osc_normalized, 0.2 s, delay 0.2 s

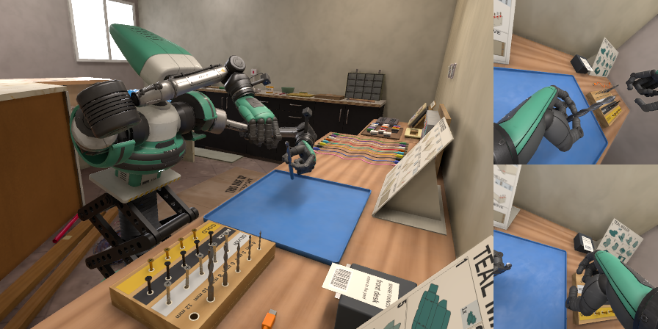R 537 -60 217, 7 3 -100, 92 -39 6, 15, tips 17 26 106, 17 68 107, 7 43 74, -10 40 66, -22 40 59. L 551 88 132, -40 -87 -28, -91 35 21, 1, tips 17 -35 106, 19 -56 108, 6 -45 63, -10 -42 56, -22 -41 51. Base. Camera 862 -737 426, -46 83 -32, 87 49 4

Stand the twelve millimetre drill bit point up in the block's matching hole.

[-0.041, 0.182, 0.045, 0.024, -0.019, -0.004, 0.69, 0.000, 0.000, 0.000, 0.000, 0.000, 0.000, 0.000, 0.000, 0.000, 0.000, 0.000, 0.000, 0.000, 0.000, 0.000, -0.009, 0.049, 0.057, -0.092, -0.067, 0.109, 1.00, 0.000, 0.000, 0.000, 0.000, 0.000, 0.000, 0.000, 0.000, 0.000, 0.000, 0.000, 0.000, 0.000, 0.000, 0.000, 0.000, 0.000, 0.000]
